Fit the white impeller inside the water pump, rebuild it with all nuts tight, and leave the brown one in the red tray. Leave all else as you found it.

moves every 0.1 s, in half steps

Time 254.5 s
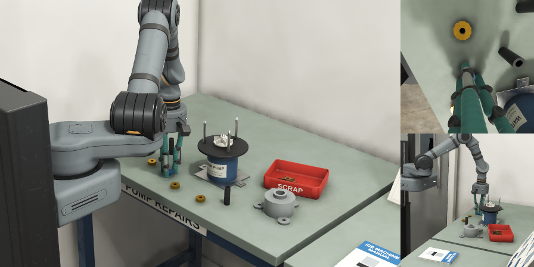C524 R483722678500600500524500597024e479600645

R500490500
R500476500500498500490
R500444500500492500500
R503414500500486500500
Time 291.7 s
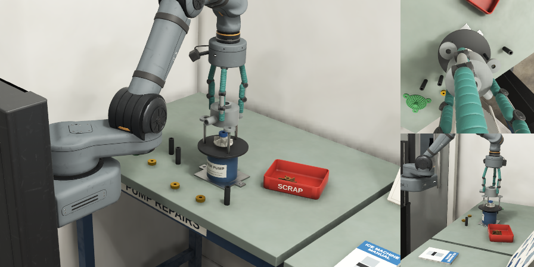C524 R523675676500600500575500434078e493585627

R500514500
R499512499
hold
hold
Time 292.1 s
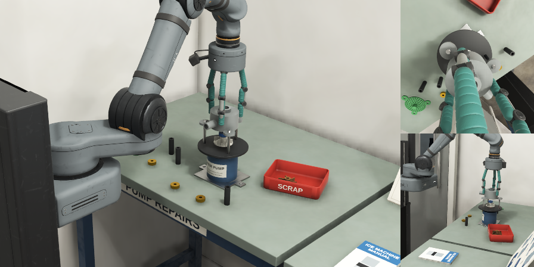C524 R522677676500600500575500434078e494586628

hold
R500500500
R500504500
R500522500
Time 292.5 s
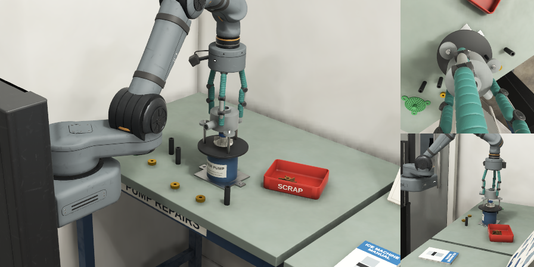C524 R522678676500600500575500434078e494586628

R500540500
R500550500
R500552500
R501542499
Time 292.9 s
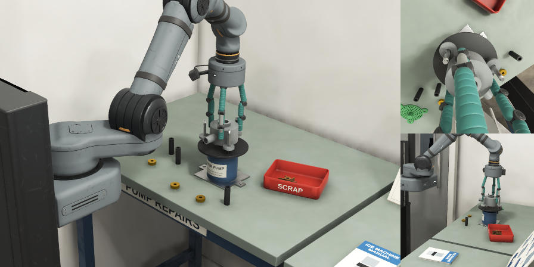C524 R522689676500600500575500434078e496589630

R500532500
R500516500
hold
hold
